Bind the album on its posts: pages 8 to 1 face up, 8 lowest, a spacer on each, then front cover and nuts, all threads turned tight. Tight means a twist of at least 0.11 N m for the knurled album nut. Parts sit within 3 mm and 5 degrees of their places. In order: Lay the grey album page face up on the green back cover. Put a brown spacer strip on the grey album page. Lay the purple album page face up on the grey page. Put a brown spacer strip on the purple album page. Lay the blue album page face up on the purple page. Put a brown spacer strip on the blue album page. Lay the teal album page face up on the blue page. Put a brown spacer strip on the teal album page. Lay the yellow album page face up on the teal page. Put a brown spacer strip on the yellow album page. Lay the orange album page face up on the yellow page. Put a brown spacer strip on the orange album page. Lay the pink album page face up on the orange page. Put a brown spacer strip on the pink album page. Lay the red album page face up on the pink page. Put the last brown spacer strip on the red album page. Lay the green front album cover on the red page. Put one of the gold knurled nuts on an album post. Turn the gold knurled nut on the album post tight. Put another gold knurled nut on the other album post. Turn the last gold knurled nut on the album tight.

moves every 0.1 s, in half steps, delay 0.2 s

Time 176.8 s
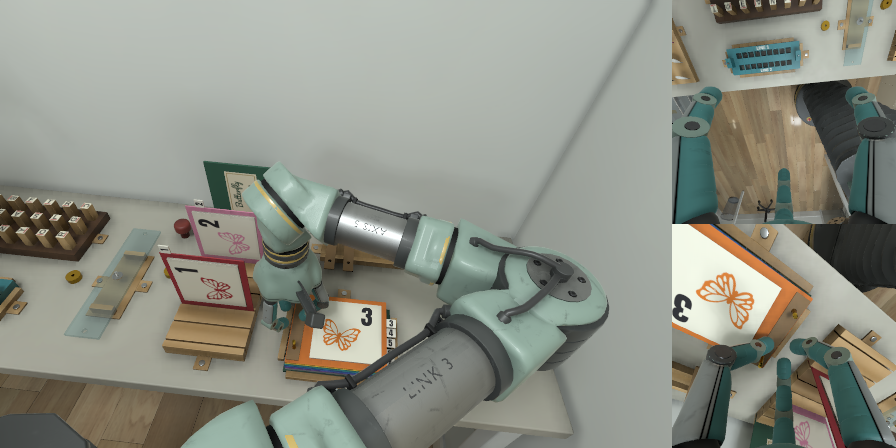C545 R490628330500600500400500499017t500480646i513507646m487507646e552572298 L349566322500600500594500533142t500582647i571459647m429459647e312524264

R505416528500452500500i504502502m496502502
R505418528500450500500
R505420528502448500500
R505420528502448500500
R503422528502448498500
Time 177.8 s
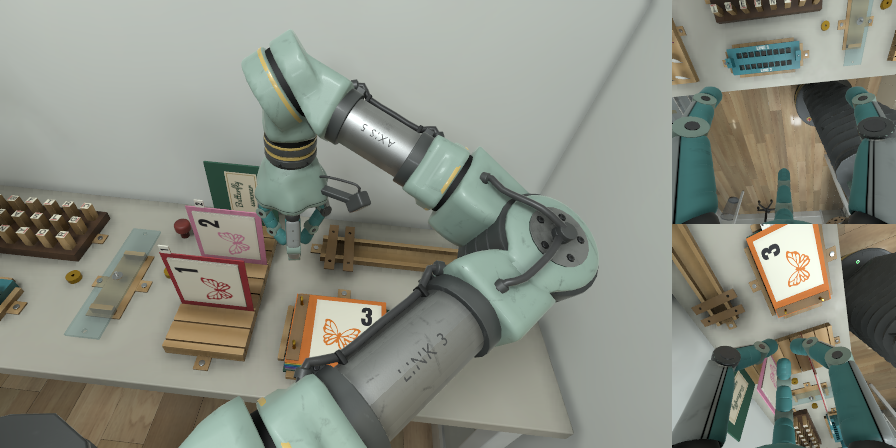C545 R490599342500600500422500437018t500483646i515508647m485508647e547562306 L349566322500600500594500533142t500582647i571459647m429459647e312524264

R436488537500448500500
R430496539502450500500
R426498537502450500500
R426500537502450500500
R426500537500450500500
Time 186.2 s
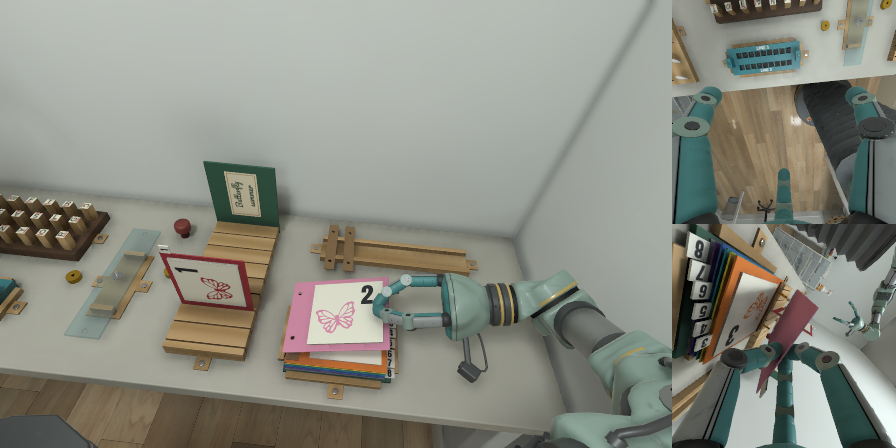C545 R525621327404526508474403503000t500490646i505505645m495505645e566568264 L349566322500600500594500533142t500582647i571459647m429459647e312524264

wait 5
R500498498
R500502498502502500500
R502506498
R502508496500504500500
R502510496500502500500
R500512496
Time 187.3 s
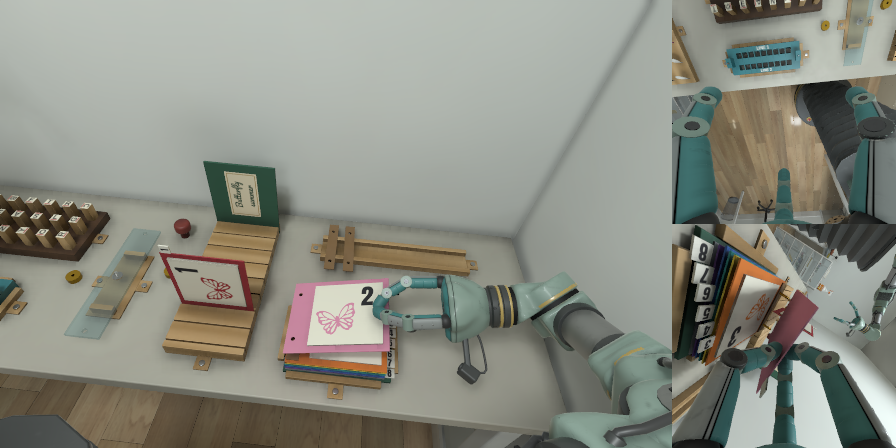C545 R525622326404526509474403502000t500490646i505505645m495505645e566568264 L349566322500600500594500533142t500582647i571459647m429459647e312524264

R500512498
R498514498
R500516498
R500516498
R500512498
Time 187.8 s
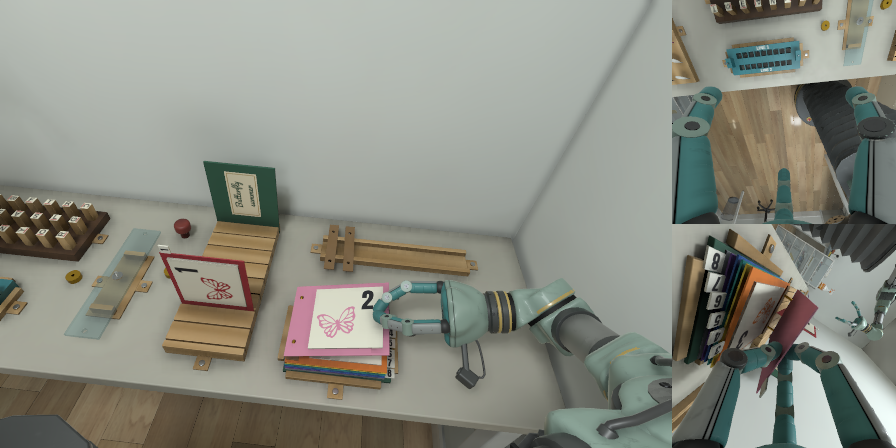C545 R525625326404526509474403503000t500490646i505505645m495505645e566569266 L349566322500600500594500533142t500582647i571459647m429459647e312524264

hold
hold
hold
hold
Rt500496497i504500501m497500501
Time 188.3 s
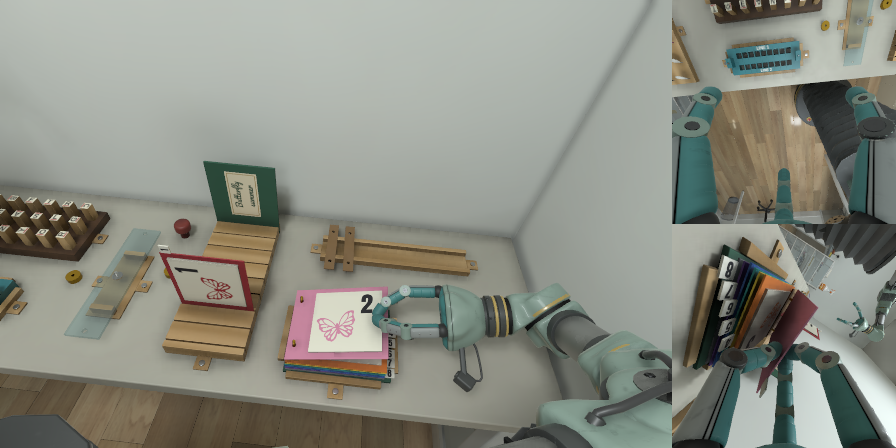C545 R526627326404526509474403502000t500490646i505505645m495505645e565569267 L349566322500600500594500533142t500582647i571459647m429459647e312524264

Rt500490497
Rt500490497
Rt500490497
Rt500482501
Rt500487503
hold
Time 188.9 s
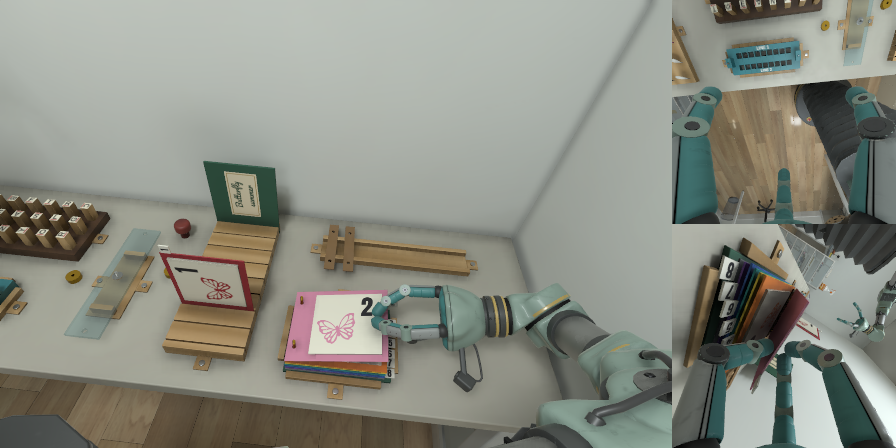C545 R526627326404526509474403503017t500469643i509505646m492505646e565569267 L349566322500600500594500533142t500582647i571459647m429459647e312524264

Rt500499502
hold
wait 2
R508496498500500492500
R518496497499500482500
R530494495499500468500
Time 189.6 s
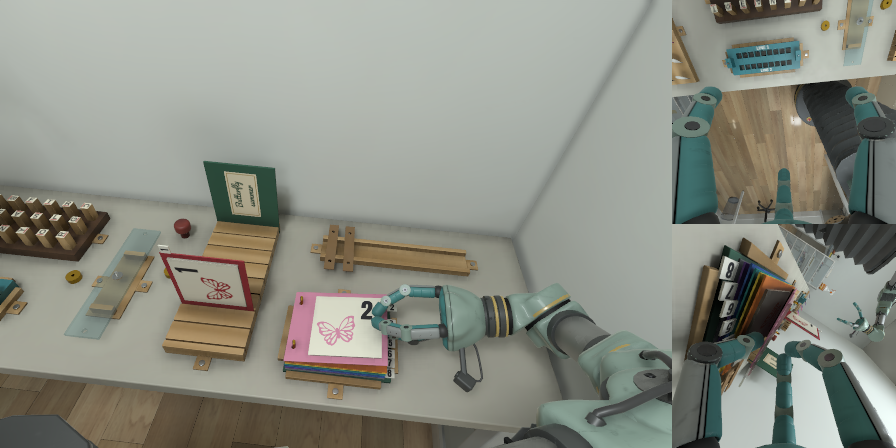C545 R526627326404526509474404503020t500466646i509505646m492505646e565569267 L349566322500600500594500533142t500582647i571459647m429459647e312524264

R538490496496500458500e508484464
R530482505496500452500
R517472517496500448500
R501468530498500448500t500499500
R492468538498502446500
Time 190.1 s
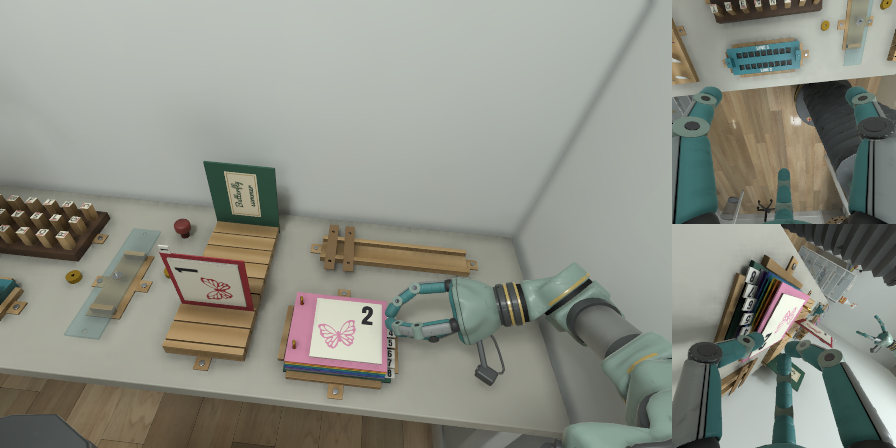C545 R532626327414550508450413505020t500466646i509505646m492505646e566566261 L349566321500600500594500533142t500582647i571459647m429459647e312524264

R480476555498502446500
R471486567498502446500
R460498584498500446500
R454506596496500448500
R448512602496500448500
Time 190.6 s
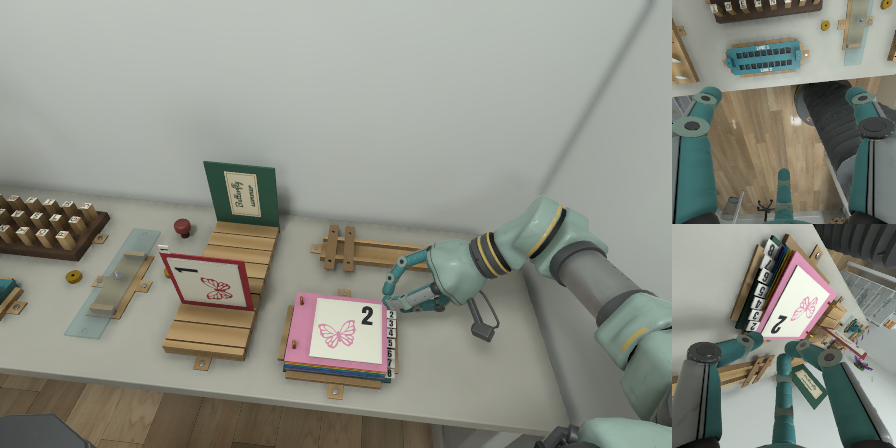C545 R529624338437578506423437507020t500465646i509505646m492505646e566562265 L349566322500600500594500533142t500582647i571459647m429459647e312524264

R447514604496500448500
R447516604498500446500
R449516604498500446500
R449516606498500446500
R449516604498502448500
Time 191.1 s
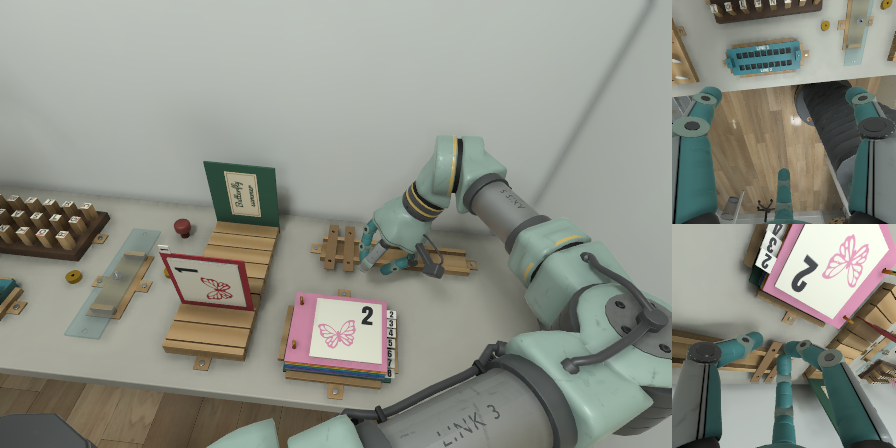C545 R520628358468595502406468508020t500465646i509505646m492505646e558569288 L349566322500600500594500533142t500582647i571459647m429459647e312524264

R452520594498502452500
R459526576498502460500e414516604
R474526549499500472500e439506569
R487522525e464508538
R496514508e483506517
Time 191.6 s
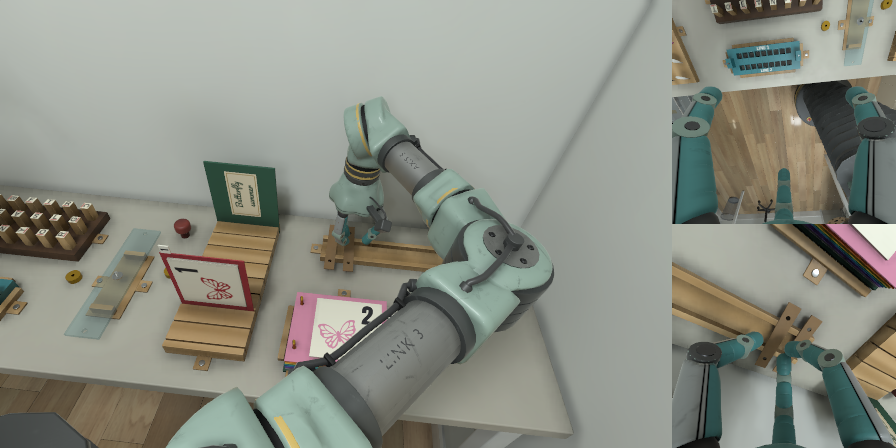C545 R513633375497600500400497509020t500465646i509505646m492505646e543575310 L349566322500600500594500533142t500582647i571459647m429459647e312524264

hold
hold
hold
hold
hold
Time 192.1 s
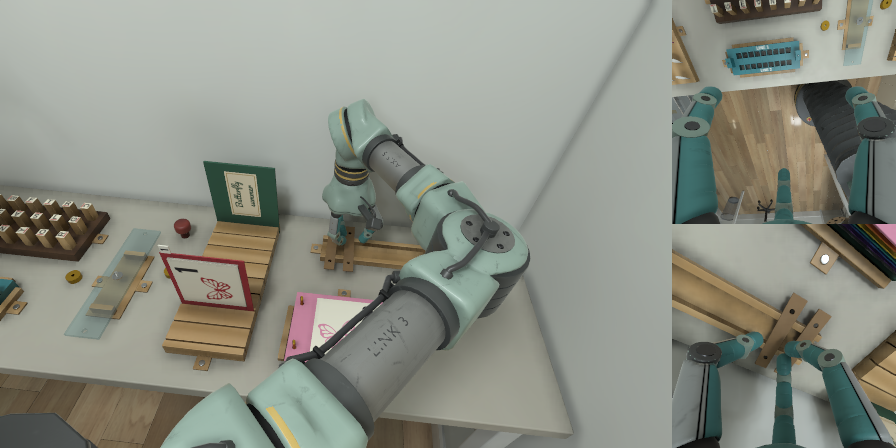C545 R512635377500600500400500509020t500465646i509505646m492505646e541575312 L349566322500600500594500533142t500582647i571459647m429459647e312524264

hold
R500502496500498500500
R500510496
R498518496500496500500
R498524496
R498526496
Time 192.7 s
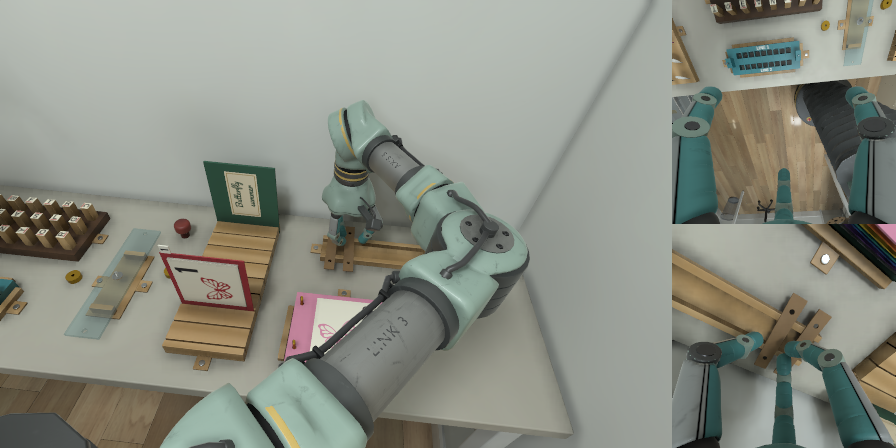C545 R512636377500600500400500508020t500465646i509505646m492505646e541576312 L349566322500600500594500533142t500582647i571459647m429459647e312524264

R500524496
R500520498
R500516498
hold
hold
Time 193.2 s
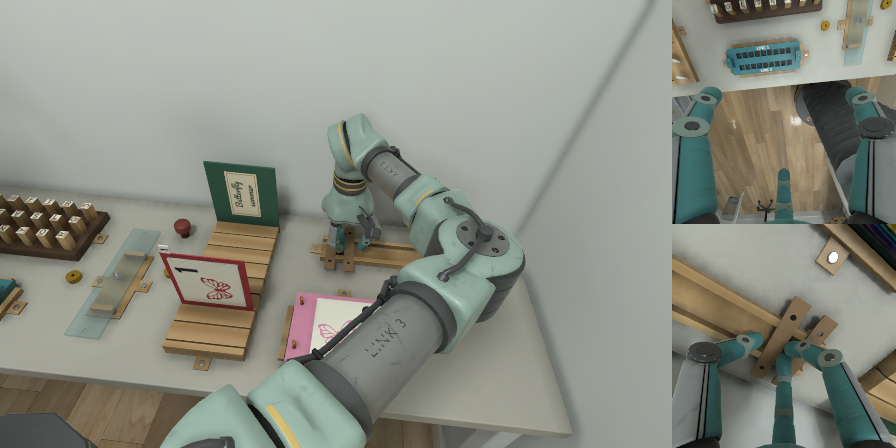C545 R512642377500600500400500507020t500465646i509505646m492505646e541578312 L349566322500600500594500533142t500582647i571459647m429459647e312524264

hold
hold
Rt500503500i497498500m503498500
Rt500504500i496498500m504498500
Ri496498500m504498500
Rt500504501i496498500
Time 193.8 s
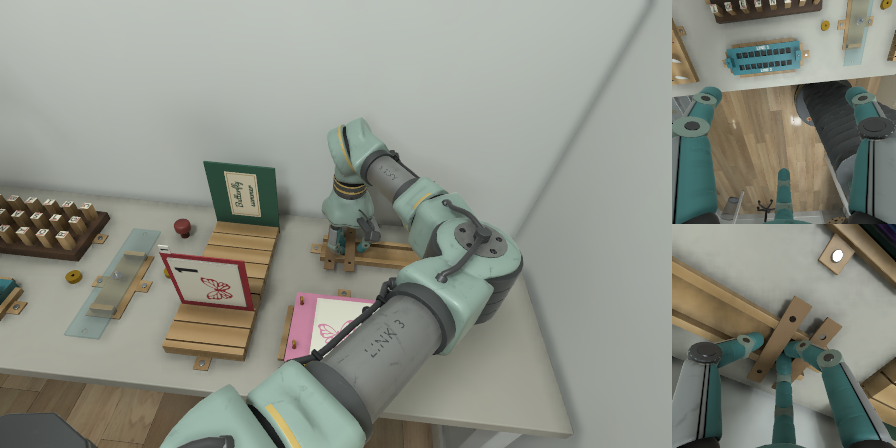C545 R512643377500600500400500507017t500467646i507504647m493504647e541578312 L349566322500600500594500533142t500582647i571459647m429459647e312524264

R498490496t500504500
R498484496t500501500i496498498m504498498
R495468488t500503498i492496494m508496495
R493452478t500506498i490495493m511494494
R484434459t500506498m510495494
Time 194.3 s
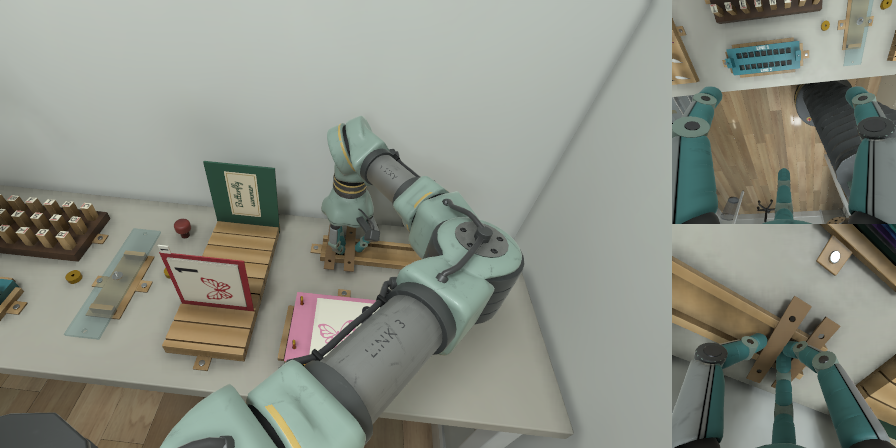C545 R512641376500600500400500507014t500469647i506503647m494503647e541577312 L349566322500600500594500533142t500582647i571459647m429459647e312524264

R477426435i490495494m510495494
R466436409
R459456388
R454478374i490496495
R452492366500502500500
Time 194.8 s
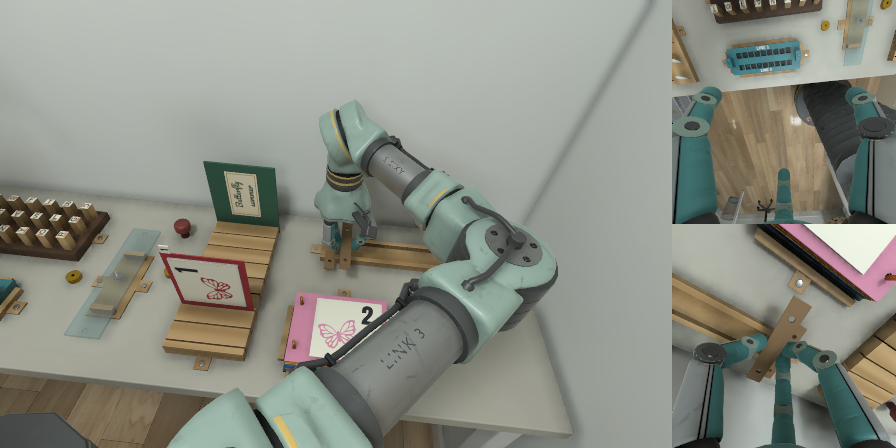C545 R508630364500600500400500507013t500470646i506502647m494502647e547573305 L349566322500600500594500533142t500582647i571459647m429459647e312524264

R450498362
R450502364t500506498
R455504376
R461506394
R473508423498502500500
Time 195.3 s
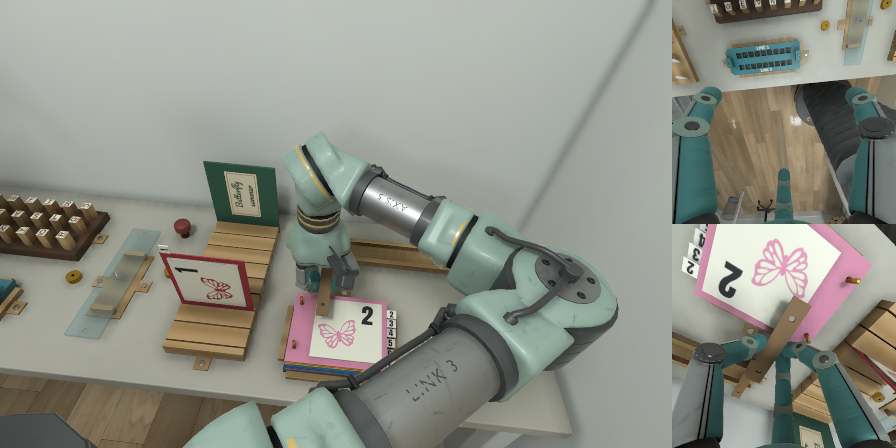C545 R498630339500600501400500507012t500470646i506502647m494502647e554571296 L349566322500600500594500533142t500582647i571459647m429459647e312524264

R482506451
R491504476
hold
hold
R498498496
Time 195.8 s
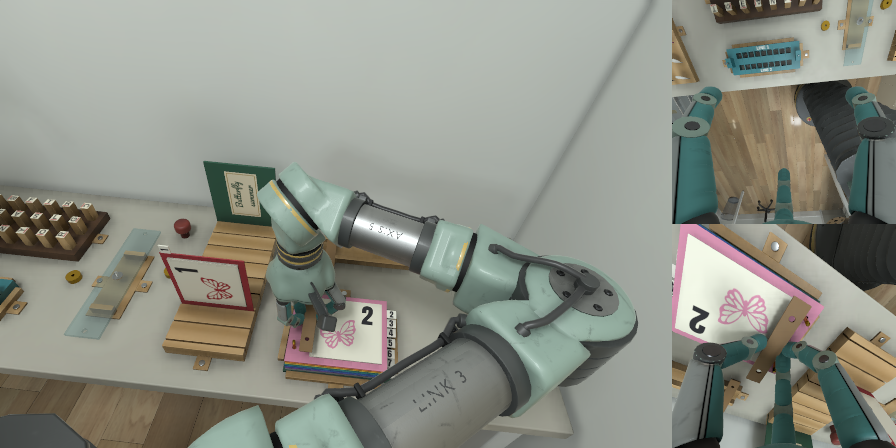C545 R494631329500600500400500508012t500470646i506502647m494502647e555571294 L349566322500600500594500533142t500582647i571459647m429459647e312524264

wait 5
R492496498
R486496499
R476496499
R470498499
R474502499
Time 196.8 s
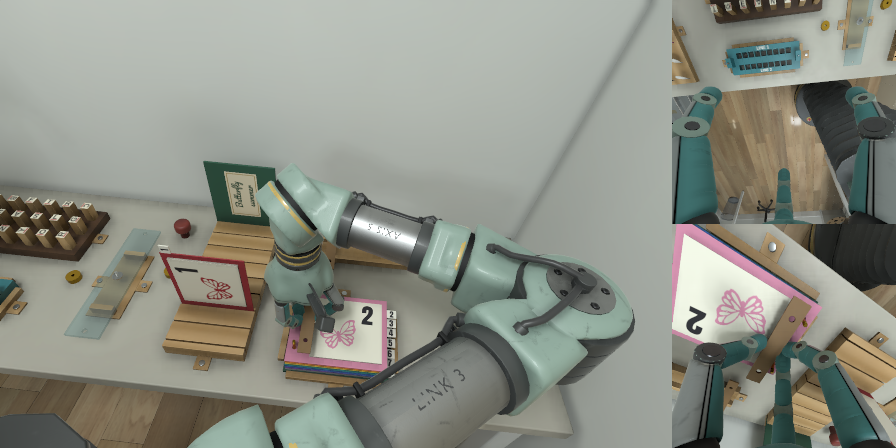C545 R493631329500600500400500508012t500470646i506502647m494502647e554572295 L349566322500600500594500533142t500582647i571459647m429459647e312524264

R482506499
R490508498
R496510498
R498510498
R500510498
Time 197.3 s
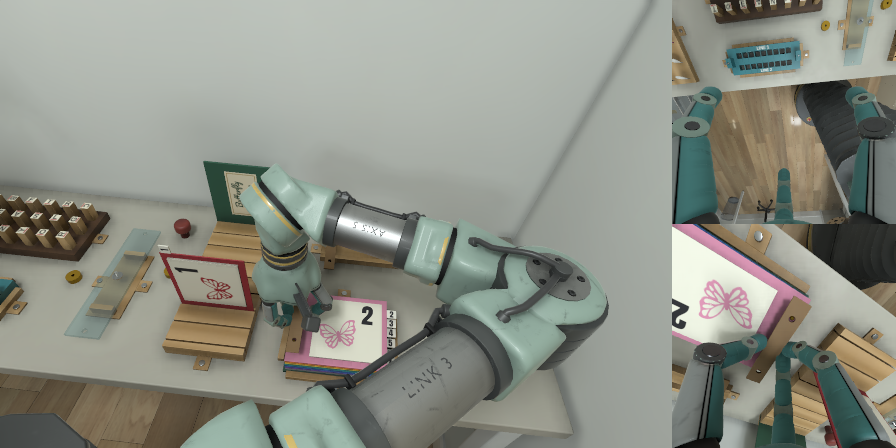C545 R489632329500600500400500508012t500470646i506502647m494502647e552573298 L349566322500600500594500533142t500582647i571459647m429459647e312524264

R498508498
R498506498
hold
hold
hold
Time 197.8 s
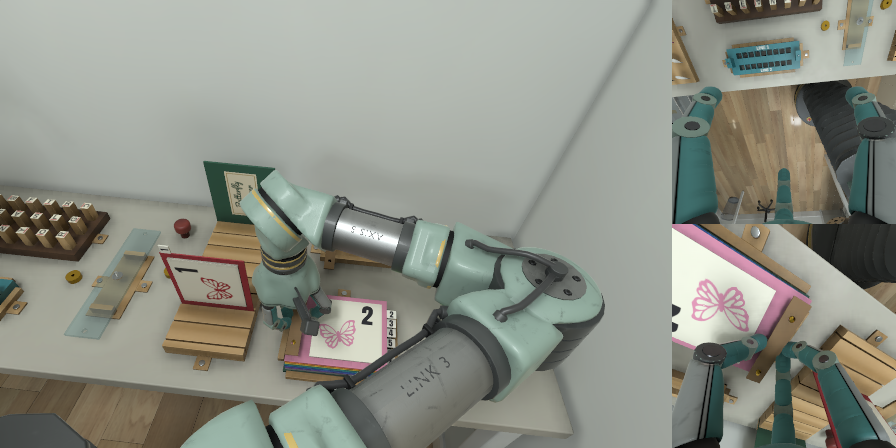C545 R489635329500600500400500508012t500470646i506502647m494502647e552574298 L349566322500600500594500533142t500582647i571459647m429459647e312524264

hold
Rt500495500i501502500m499502500
hold
Rt500496500i501502500m499502500
Rt500497500i502502500m498502500
hold
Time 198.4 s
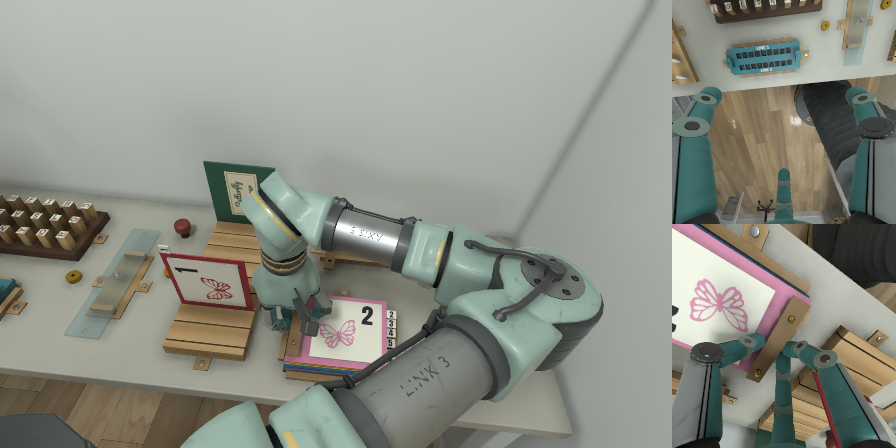C545 R489635329500600500400500508018t500466646i507503647m493503647e552574298 L349566322500600500594500533142t500582647i571459647m429459647e312524264

hold
Ri502501500m498501500
Rt500499501i502501500
Ri501501500
hold
Rt500499500
hold
Rt500499499
hold
R500496498500498500500t500504500i504503499m496503499
R500480496500494500500t500511501m496503500
R500460498500488500500i504502500
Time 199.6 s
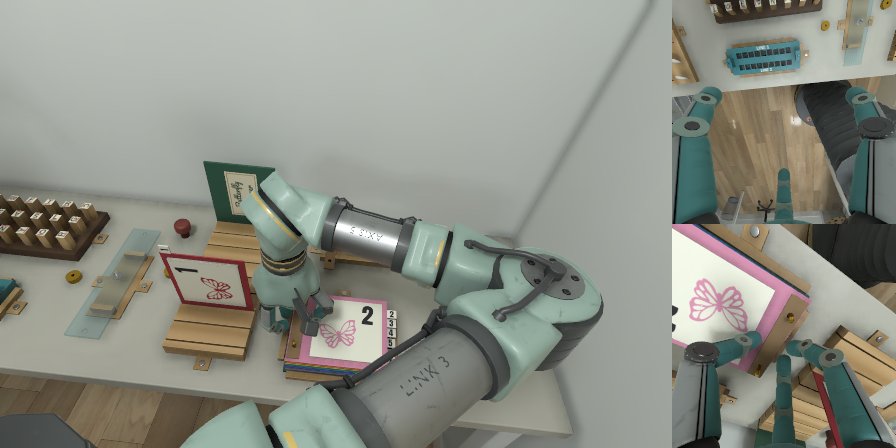C545 R489635329500600500400500508025t500463646i511506647m489506647e552574298 L349566322500600500594500533142t500582647i571459647m429459647e312524264

R500436498500476500500t500512500
R502420500500464500500i500499500
R502414500500456500500t500507497i491495495m509495495
R502414500500452500500t500503500i500501500m499500500
R502418500500450500500t500504499i496498498m504498498
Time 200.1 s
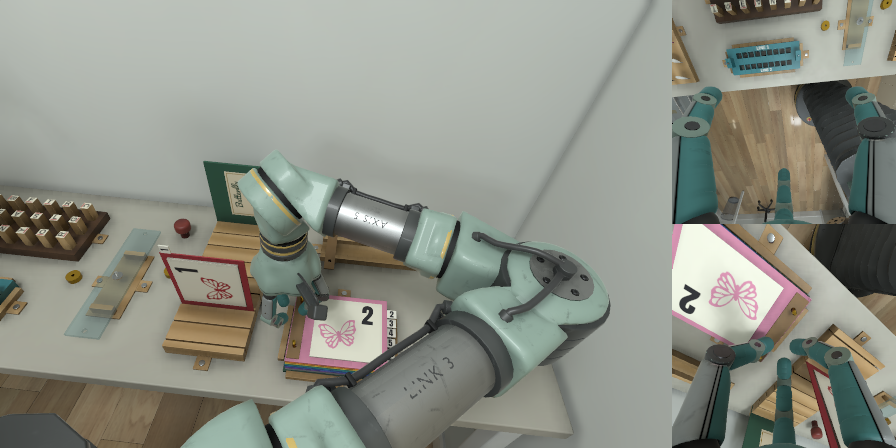C545 R490624330500600500400500492017t500479646i512507645m488507646e552571298 L349566322500600500594500533142t500582647i571459647m429459647e312524264

R502420500500450500500t500509496i490494494m510494494
R504420502500450500500t500501501i504502502m497502502
R502422502500450500500t500501500i501500500m499500500
R500424502500450500500t500504499i495498497m505497497
R496428500500450500500t500499501i504503502m495503502
